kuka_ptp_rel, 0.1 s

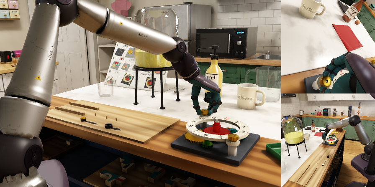R joints -55 34 -40 85 7 35 26, 604 236 72, -2 2 -100, 100 -8 -2, 19, tips 15 29 124, 23 64 125, 6 62 125, -10 42 56, -22 42 51. Torso joints 613. Base. Camera 187 -543 359, 24 94 -25, 97 -26 -3

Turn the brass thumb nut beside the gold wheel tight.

PTP_REL {A1 -1.21, A2 4.09, A3 -3.36, A4 -4.12, A5 0.29, A6 7.50, A7 9.79}
GRIP(4.2)
